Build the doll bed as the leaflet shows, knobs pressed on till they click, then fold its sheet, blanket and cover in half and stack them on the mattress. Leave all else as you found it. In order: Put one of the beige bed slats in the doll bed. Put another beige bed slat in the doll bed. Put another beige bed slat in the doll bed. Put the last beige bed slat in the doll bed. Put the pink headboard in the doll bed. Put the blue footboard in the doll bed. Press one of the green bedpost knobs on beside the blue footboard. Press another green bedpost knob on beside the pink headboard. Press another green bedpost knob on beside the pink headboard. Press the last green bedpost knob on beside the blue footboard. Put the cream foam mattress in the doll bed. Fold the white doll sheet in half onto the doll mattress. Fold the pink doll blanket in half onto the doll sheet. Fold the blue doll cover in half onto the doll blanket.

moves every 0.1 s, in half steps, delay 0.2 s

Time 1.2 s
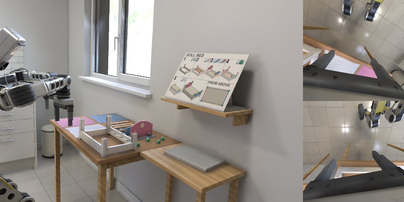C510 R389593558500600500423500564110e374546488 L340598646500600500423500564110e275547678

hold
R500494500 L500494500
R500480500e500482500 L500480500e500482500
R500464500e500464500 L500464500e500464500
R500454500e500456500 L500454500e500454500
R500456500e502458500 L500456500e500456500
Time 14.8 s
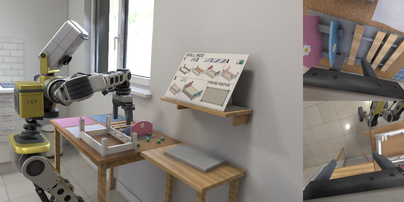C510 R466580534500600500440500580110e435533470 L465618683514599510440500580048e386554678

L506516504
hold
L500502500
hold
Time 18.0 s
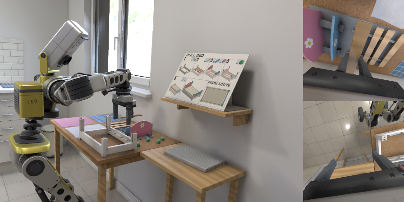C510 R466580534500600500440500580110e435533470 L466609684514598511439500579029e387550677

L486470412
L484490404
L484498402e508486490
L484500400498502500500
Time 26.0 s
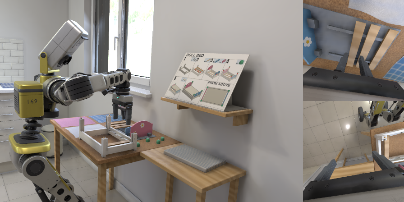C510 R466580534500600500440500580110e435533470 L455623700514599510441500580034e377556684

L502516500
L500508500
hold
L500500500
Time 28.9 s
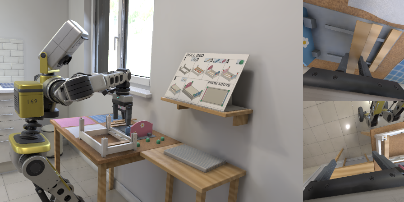C510 R466580534500600500440500580110e435533470 L456622700514598510441500580029e377558684

L497408472
L493420448
L490448424
L486476410e494474502
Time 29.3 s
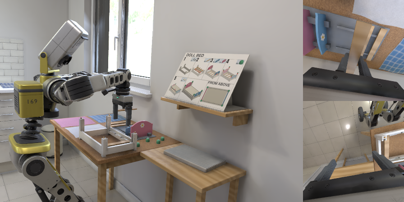C510 R466580534500600500440500580110e435533470 L455601696515598510441500580029e375547686

L486494402
L484498398
L484500396
L486500398
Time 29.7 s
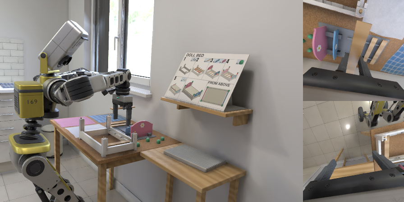C510 R466580534500600500440500580110e435534470 L452596676514598511440500580029e374542686

L486500398
L486500398
L484500400
L484500400
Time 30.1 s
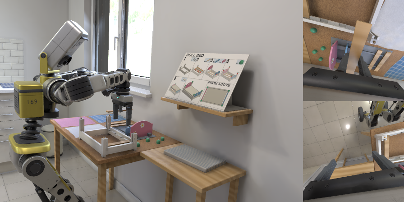C510 R466580534500600500440500580110e435534470 L449596654514598511440500580029e377540684

L486500398
L486500398
L486502398
L486508402
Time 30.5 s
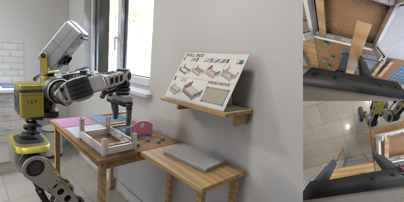C510 R466580534500600500440500580110e435534470 L446596632514598511440500580029e385539677

L486524410
L488544424
L491564446
L497574466
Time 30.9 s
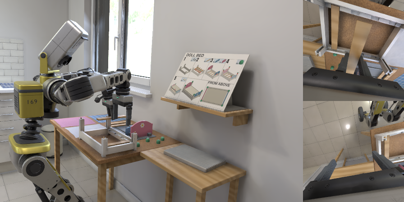C510 R466580534500600500440500580110e435534470 L443600611514598511441500580029e394539667

L498574484
L498568496
L500556500
L500544500
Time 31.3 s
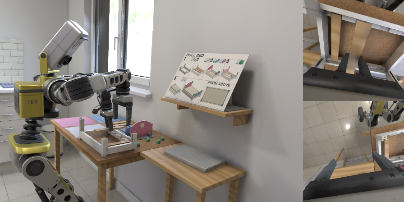C510 R466580534500600500440500580110e435534470 L442615605514598510441500580029e399547661

L500530500
L500518500
L500506500
hold
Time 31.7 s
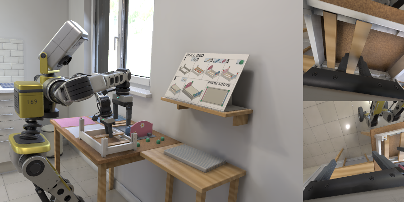C510 R466580534500600500440500580110e435534470 L442624605514598510441500580029e400552660

hold
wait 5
L500508500
L500516500
L500522500
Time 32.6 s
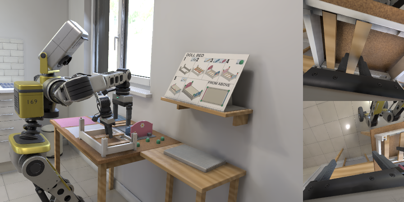C510 R466580534500600500440500580110e435534470 L442624605514598510441500580029e400552660

L500524500
L500520500
L502514500
L500510500
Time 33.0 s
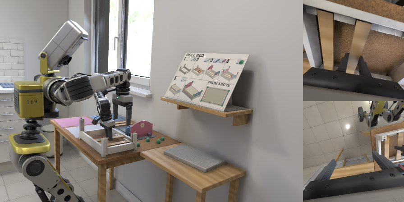C510 R466580534500600500440500580110e435534470 L442629605514598510441500580029e400555660

hold
hold
hold
L500500500500500500511
hold
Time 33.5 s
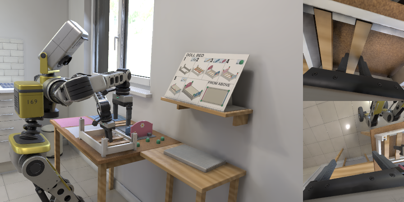C510 R466580534500600500440500580110e435534470 L442630605514598510441500580029e400556660

hold
hold
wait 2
L500490500
L500478500
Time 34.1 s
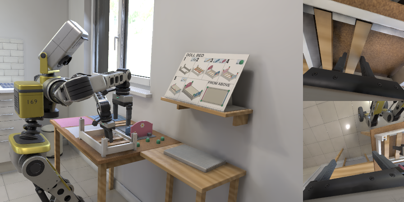C510 R466580534500600500440500580110e435534470 L442630605514598510441500580040e400556660

L500462500
L500444500
L500422500
L500408504
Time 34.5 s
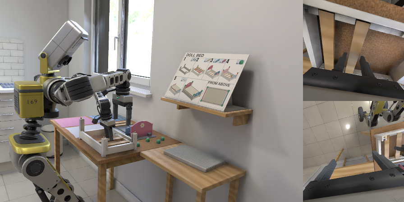C510 R466580534500600500440500580110e435534470 L442626605514598510441500580040e400553660

L502404518
L503410536
L505430564
L504454586
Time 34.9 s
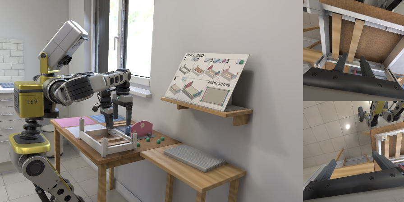C510 R466580534500600500440500580110e435534470 L442607607514598510441500581040e398543663

L504476600
L504494604
L506500606
L506502606
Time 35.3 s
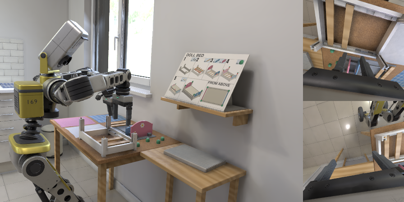C510 R466580534500600500440500580110e435534470 L443596624514598510441501581040e389538674

L506502606
L506502604500500500503
L506500604
L506500604
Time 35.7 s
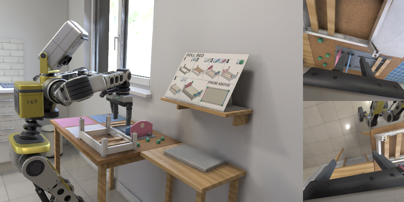C510 R466580534500600500440500580110e435534470 L444596647514598510441500581040e378540683

L506500606
L504500606
L504500604
L506500604e490498506
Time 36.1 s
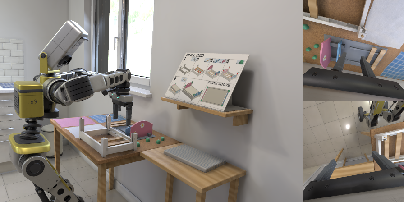C510 R466580534500600500440500580110e435534470 L445596670514599510441501581043e369542689

L508506604
L508516600
L506540584
L506562566502500500500
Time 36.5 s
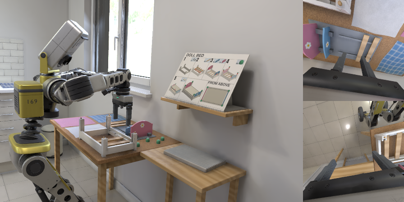C510 R466580534500600500440500580110e435533470 L446597693514599509441501581043e366543690

L507580540
L508588520
L506588508
L504584504
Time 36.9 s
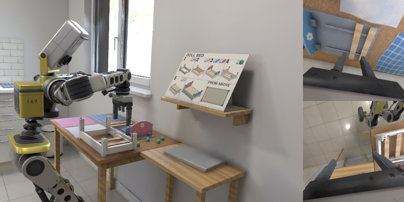C510 R466580534500600500440500580110e435533470 L448609707514599510441500581043e369549689

L504572502
L504558500
L502546500
L500538500
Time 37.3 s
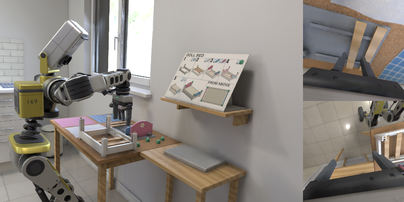C510 R466580534500600500440500580110e435533470 L449627709514599510441500581043e372558687

L500526500
L500516500
L500508500
hold
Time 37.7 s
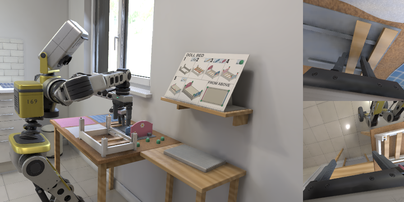C510 R466580534500600500440500580110e435533470 L449635709514599510441500581043e374563686

hold
L500500500500500500477
hold
hold
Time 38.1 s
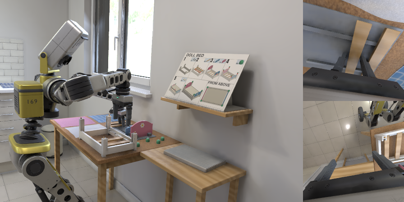C510 R466580534500600500440500580110e435533470 L449636709514598510441500581043e374563685

hold
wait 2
L500490500
L500478500
L500460500
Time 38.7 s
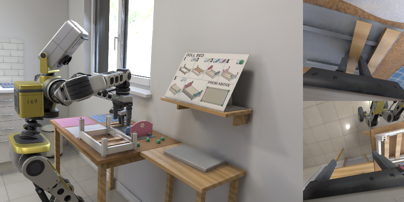C510 R466580534500600500440500580110e435533470 L449636709514599510441500581029e374563685

L500444500
L500424500
L500408500
L500398496
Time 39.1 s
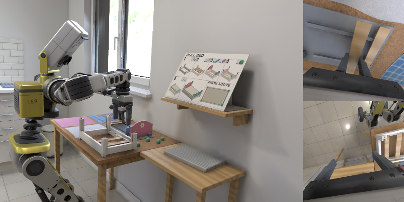C510 R466580534500600500440500580110e435533470 L449624709514598510441500581029e372557688

L498398490
L493408468
L487426442
L484454418
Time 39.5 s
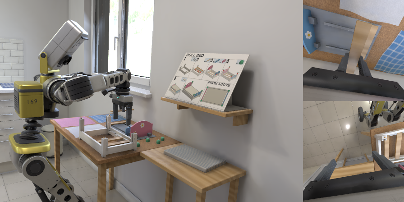C510 R466580534500600500440500580110e435533470 L448605707514598510441500581029e370549689

L480480404
L476496397e488482504
L476500395e498488500
L478500395e502492498
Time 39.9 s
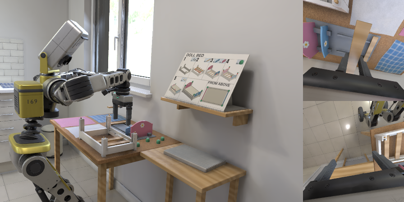C510 R466580534500600500440500580110e435533470 L444596686514598511441500581029e365542691

L478502395
L478502395
L478500395
L478500397
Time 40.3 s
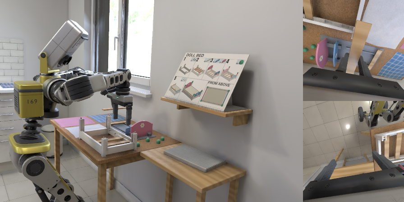C510 R466580534500600500440500580110e435533470 L440596666514598511441500580029e366541690

L478500397
L478502397
L478506399
L480522406
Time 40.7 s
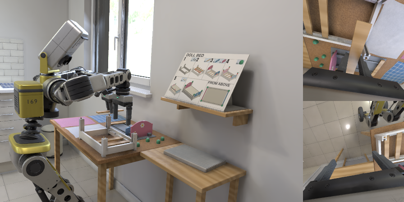C510 R466580534500600500440500580110e435533470 L435596644514598511441500581029e372539687

L482540418
L487560440
L493574462e529534479
L494578482e516534488
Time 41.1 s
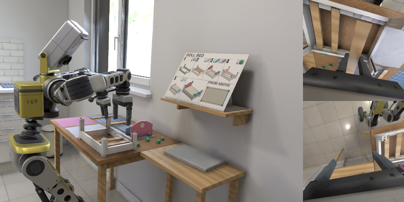C510 R466580534500600500440500580110e435533470 L431602625514598511441500581029e383540680

L498572494
L500558500
L500546500
L500530500
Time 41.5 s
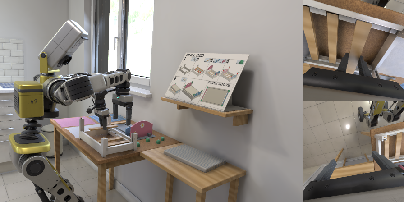C510 R466580534500600500440500580110e435533470 L430618621514599510441500581029e387548677

L500518500
L500508500
hold
hold
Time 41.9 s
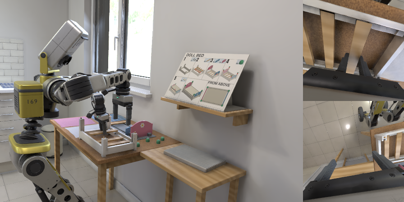C510 R466580534500600500440500580110e435533470 L430624621514599510441500581029e387552676

L500506500
L500514500
L500522500
L500524500
L500520500
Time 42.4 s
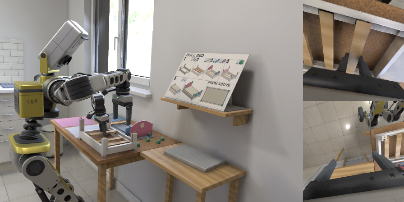C510 R466580534500600500440500580110e435533470 L430626621514598510441500581029e387553676

L500514500
L500508500
hold
hold
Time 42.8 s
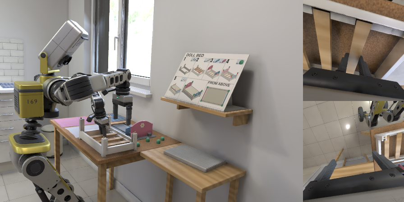C510 R466580534500600500440500580110e435533470 L430630621514598510441500581029e388556675

L500500500500500500511
hold
hold
hold
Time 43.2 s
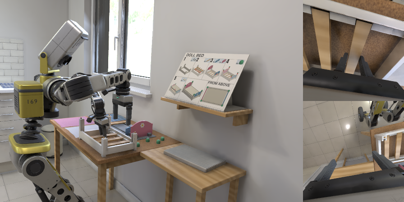C510 R466580534500600500440500580110e435533470 L430631621514598510441500581040e388556675

L500492500
L500480500
L500462500
L500446500
L500426502
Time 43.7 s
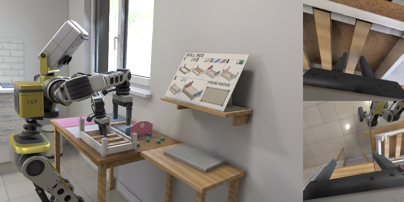C510 R466580534500600500440500580110e435533470 L430629621514598510441500581040e388555676

L500410504
L502404516
L503410532
L505428558
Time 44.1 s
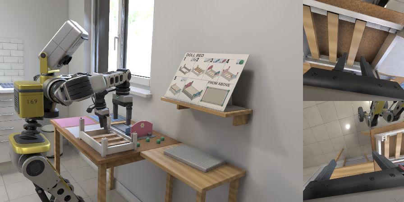C510 R466580534500600500440500580110e435533470 L430613621514598510441500581040e386546677

L506450580
L508474596
L510492602
L510500604
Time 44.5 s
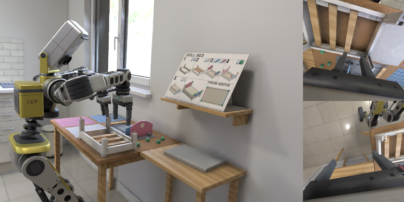C510 R466580534500600500440500580110e435533470 L431597633514598510441500581040e377538683

L508502602
L508502602
L510500602500500500503
L510500604
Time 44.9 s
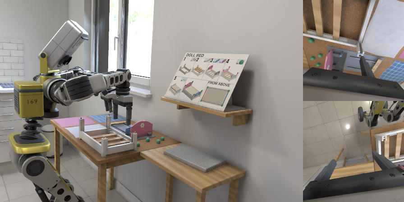C510 R466580534500600500440500580110e435533470 L433596658514599510441500581040e363541692

L508500604
L508500602
L510500602e486498504
L510500602
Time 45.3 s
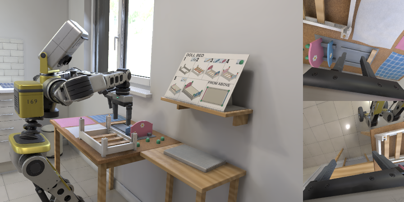C510 R466580534500600500440500580110e435533470 L435596678514599509441501581043e358542694

L510500602
L508510600
L510522594
L510544578
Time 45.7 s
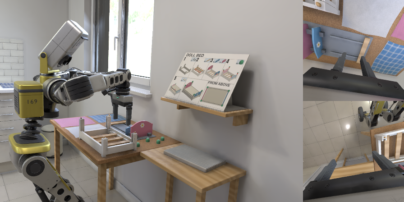C510 R466580534500600500440500580110e435533470 L437596700514599509441501581043e357543694

L511566558
L509582536
L508588518
L506586506
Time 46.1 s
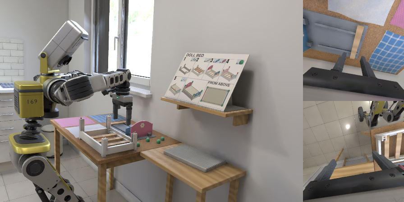C510 R466580534500600500440500580110e435533470 L439605718514599509441501581043e362548693

L506580502
L504568500
L502556500
L502544500
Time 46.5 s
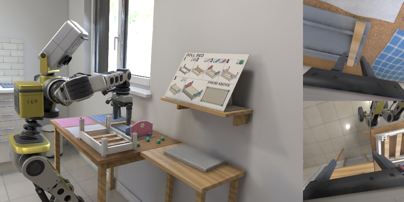C510 R466580534500600500440500580110e435533470 L440623720514599510441500581043e365557691

L502536500
L500526500
L500516500
L500508500
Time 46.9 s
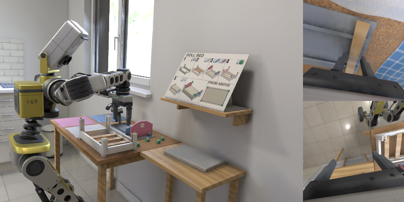C510 R466580534500600500440500580110e435533470 L440634721514599510441500581043e368562689

hold
hold
L500500500502500500477
hold
